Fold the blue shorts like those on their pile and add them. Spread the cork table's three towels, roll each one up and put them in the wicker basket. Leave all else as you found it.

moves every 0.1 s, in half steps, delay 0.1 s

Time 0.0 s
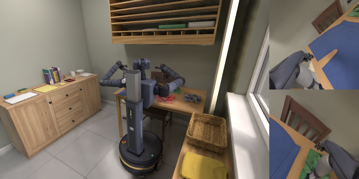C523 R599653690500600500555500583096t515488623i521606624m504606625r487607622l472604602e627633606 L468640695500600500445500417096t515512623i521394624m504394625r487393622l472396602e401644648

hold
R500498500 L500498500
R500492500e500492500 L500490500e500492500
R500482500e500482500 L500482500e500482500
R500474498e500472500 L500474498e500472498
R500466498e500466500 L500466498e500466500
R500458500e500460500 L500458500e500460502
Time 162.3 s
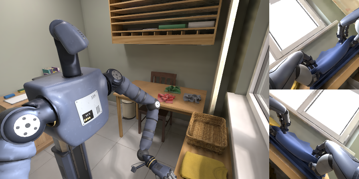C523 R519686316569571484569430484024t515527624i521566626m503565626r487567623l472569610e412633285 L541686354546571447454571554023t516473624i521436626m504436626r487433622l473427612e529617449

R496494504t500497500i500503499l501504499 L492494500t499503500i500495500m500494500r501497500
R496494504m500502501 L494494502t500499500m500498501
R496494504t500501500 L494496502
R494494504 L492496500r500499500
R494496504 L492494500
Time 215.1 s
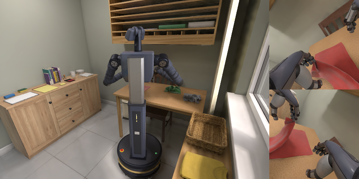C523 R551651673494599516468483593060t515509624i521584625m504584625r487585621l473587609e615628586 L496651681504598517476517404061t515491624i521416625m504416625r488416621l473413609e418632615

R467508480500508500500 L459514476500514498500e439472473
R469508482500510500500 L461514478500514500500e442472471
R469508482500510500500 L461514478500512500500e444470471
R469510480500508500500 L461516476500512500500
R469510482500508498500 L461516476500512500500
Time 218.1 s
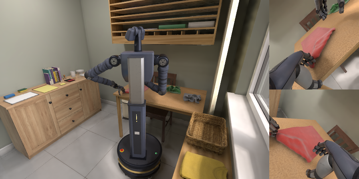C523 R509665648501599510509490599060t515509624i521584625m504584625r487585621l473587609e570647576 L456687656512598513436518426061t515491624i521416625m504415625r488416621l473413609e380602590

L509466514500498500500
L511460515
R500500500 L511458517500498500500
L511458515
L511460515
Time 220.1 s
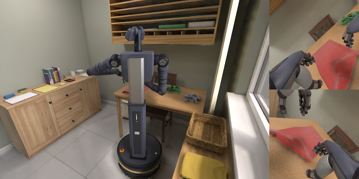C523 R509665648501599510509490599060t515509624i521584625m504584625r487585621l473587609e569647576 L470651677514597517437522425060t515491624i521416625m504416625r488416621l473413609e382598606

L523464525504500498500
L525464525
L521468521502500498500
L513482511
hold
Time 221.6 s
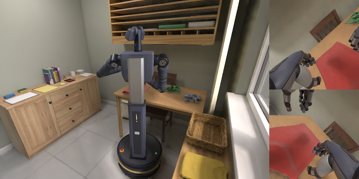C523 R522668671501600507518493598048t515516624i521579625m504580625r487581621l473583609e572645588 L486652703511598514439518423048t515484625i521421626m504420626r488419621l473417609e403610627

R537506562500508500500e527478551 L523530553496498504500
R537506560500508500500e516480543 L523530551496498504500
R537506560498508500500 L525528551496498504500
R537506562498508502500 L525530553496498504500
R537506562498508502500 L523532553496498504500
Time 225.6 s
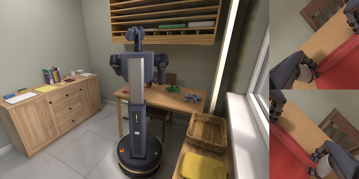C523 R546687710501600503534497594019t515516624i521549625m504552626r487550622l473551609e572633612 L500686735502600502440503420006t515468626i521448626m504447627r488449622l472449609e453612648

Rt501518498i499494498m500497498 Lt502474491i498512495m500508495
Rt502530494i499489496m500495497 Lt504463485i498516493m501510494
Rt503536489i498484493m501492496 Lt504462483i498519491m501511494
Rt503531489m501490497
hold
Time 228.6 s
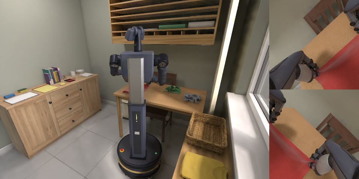C523 R543676705501600502534497594000t516531624i521547625m504545625r487547622l472549609e574634610 L497676731501600502440503420000t516465625i522449626m504450626r488453622l472451609e438612646

hold
R498498498 L498496498
R498498500 L498496498
hold
hold
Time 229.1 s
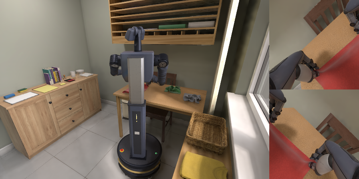C523 R543676705501600502534498594000t516531624i521547624m504545625r487547622l472549609e574634610 L497675731502600502440503420000t516465625i522449626m504450626r488453622l472451609e438612646

hold
hold
Re525488513
Re545474526
Re552466531
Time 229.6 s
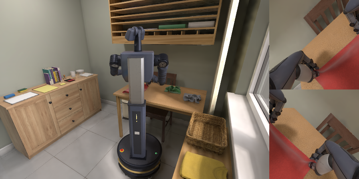C523 R542676705501600502534497594000t516531624i521547624m504545625r487547622l472549609e576633612 L497675731502600502440503420000t516465625i522449626m504450626r488453622l472451609e438612646

Re548462532 L500500500
Re542458532
Re538456532
Re534454534
Re528452535
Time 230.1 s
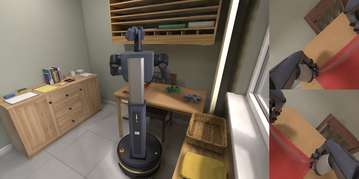C523 R542676705501600503534497594000t516531624i521547625m504545625r487547622l472549609e588622620 L497675731502600502440503420000t516465625i522449626m504450626r488453622l472451609e438612646

R500498500e524448533
Re518446533
Re514446533
Re510446532
Re504444532
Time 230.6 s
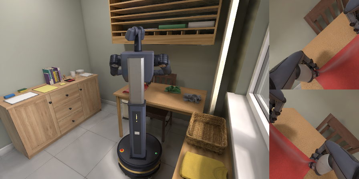C523 R542676705501600503534497594000t516531624i521547625m504545625r487547622l472549609e593608629 L497675731502600502440503420000t516465625i522449626m504450626r488453622l472451609e437612646

Re498440532
Re494442530
R498496496e493448524 L498496496
R491482484e501460514 L491482484
R485466473498498500500e510472505 L485468473
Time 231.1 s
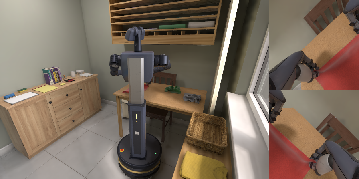C523 R543675705501600503535497594000t516531624i521547625m504545625r487547622l472549609e593593637 L497675731502600502440503420000t516465625i522449626m504450626r488453622l472451609e437612646

R482462465e514478501 L482462467
R480462465500496500500 L482462467
R480462467 L482462469498502500500
R482462469498498500500 L482464469
R482462469 L482462469
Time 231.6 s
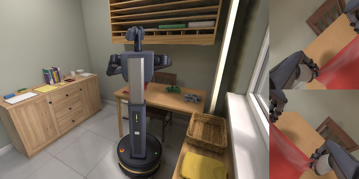C523 R538666697501600502532497595000t516531624i521547625m504545625r487547622l472549609e596587638 L492666722501600502439503420000t516465625i522449626m504450626r488453622l472451609e425611643

R480462467498498500500 L482462469498500502500
R480462467498496500500 L482462467
R482462467e504478504 L482462467
R482464467498498500500e500476506 L482464469
R480462469 L482464469498502500500
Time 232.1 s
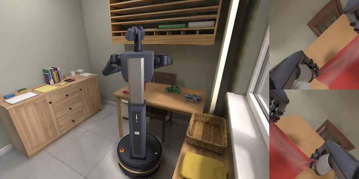C523 R533655688500600501530499595000t516531624i521547625m504545625r487547622l472549609e598582638 L487655714500600502439502421000t516465625i522449626m504450626r488453622l472451609e414608639

R480462469498498500500 L480462469
R480462469 L482462469
R482464467498498500500 L482462467498500500500
R482462467498496500500 L482462469
R482460469 L482460469
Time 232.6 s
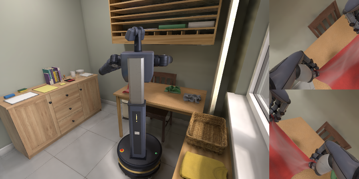C523 R527645679500600500529500596000t516531624i521547625m504545625r487547622l472549609e598578639 L482645705500600501439501421000t516465625i522449626m504450626r488453622l472451609e405604635

R480460467500496500500e492478506 L482460467e471474489
R480460467500496500500e492474506 L482460467498502500500
R480460467500496500500e486462509 L480460469
R480460467 L480460469
R482460469500498500500 L480460469
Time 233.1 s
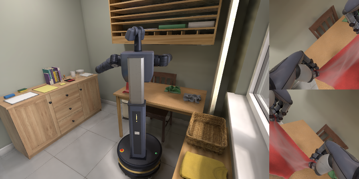C523 R522634670500600500525500597000t516531624i521547625m504545625r487547622l472549609e595571641 L477634696500600500438500421000t516465625i522449626m504450626r488453622l472451609e397598631

R482460469498496500500 L482460467
R482462467498496500500 L482460467
R480460467500496500500 L482460469
R480460469500496500500 L482460469500502500500
R480460469e484474507 L480460469
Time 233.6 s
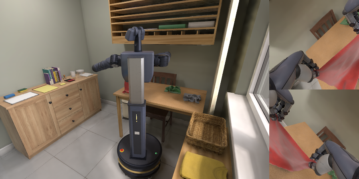C523 R517623662500600500522500597000t516531624i521547625m504545625r487547622l472549609e592566643 L472623688500600500438500421000t516465625i522449626m504450626r488453622l472451609e391592626

R482460469500496500500e480468505 L480460467e479472481
R482460467500496500500e476456503 L482460467
R482460467e476446501 L482462467
R480456469500496500500e472434497 L480458469
R480460467e472438495 L480460467
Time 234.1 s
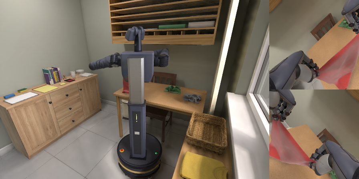C523 R512612653500600500520500598000t516531624i521547625m504545625r487547622l472549609e586555644 L467612679501600501438501422000t516465625i522449626m504450626r488453622l472451609e384585621

R482458465498496500500e478444493 L482458467
R482456465498494500500e477436487 L482456467498502500500
R480456467e475442487 L482456467
R480456467500496500500e475442483 L480458467500502502500
R480456467500496500500e479442481 L480456465
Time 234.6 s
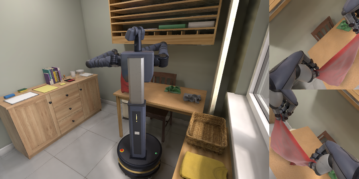C523 R507601644500600500515500599000t516531624i521547625m504545625r487547622l472549609e579539641 L462601670500600500437500422000t516465625i522449626m504450626r488453622l472451609e379577614

R480456467500494500500e479452483 L480456465
R480456467e481454481 L480456467
R482456467498496500500e481444471 L482456467
R482456467498494500500e483452473 L482458465498502500500
R482460469 L482462469
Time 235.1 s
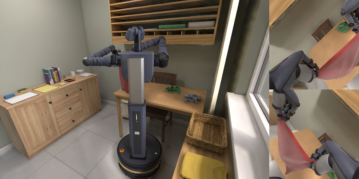C523 R501589635500600500511500599000t516531624i521547625m504545625r487547622l472549609e573524635 L457589661500600501437500423000t516465625i522449626m504450626r488453622l472451609e375570606

R489478481500498500500 L489476483
R498494494500498500500
hold
hold
hold
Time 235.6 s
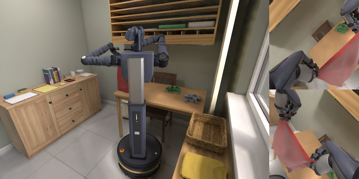C523 R499584630500600500509500600000t517531624i521547625m504545625r487547622l472549609e571520633 L454584656500600500436500423000t516465625i522449626m504450626r488453622l472451609e374567602

hold
R502500498
L502500500
hold
hold
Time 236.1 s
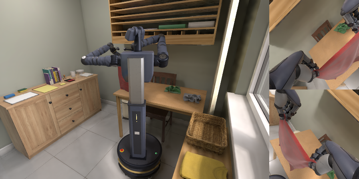C523 R499584630500600500509500600000t517531624i521547625m504545625r487547622l472549609e571520633 L454584656500600500436500423000t516465625i522449626m504450626r488453622l472451609e374567602

L500500500
hold
hold
hold
L500500500
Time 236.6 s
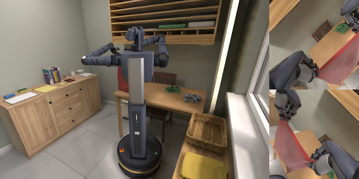C523 R499584630500600500509500600000t517531624i521547625m504545625r487547622l472549609e571520633 L454584656500600500436500423000t516465625i522449626m504450626r488453622l472451609e374567603

hold
hold
hold
hold
hold
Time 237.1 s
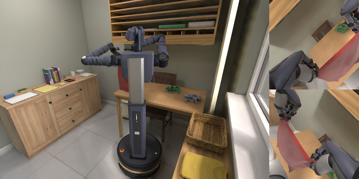C523 R499584630500600500509500600000t517531624i521547625m504545625r487547622l472549609e571520633 L454584656500600500436500423000t516465625i522449626m504450626r488453622l472451609e374567602

hold
hold
hold
hold
hold
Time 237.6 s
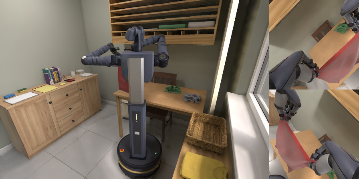C523 R499584630500600500509500600000t517531624i521547625m504545625r487547622l472549609e571520633 L454584656500600500436500423000t516465625i522449626m504450626r488453622l472451609e374567602

hold
hold
hold
hold
hold
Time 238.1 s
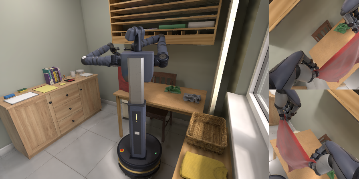C523 R499584630500600500509500600000t517531624i521547625m504545625r487547622l472549609e571520633 L454584656500600500436500423000t516465625i522449626m504450626r488453622l472451609e374567602

hold
hold
hold
hold
hold
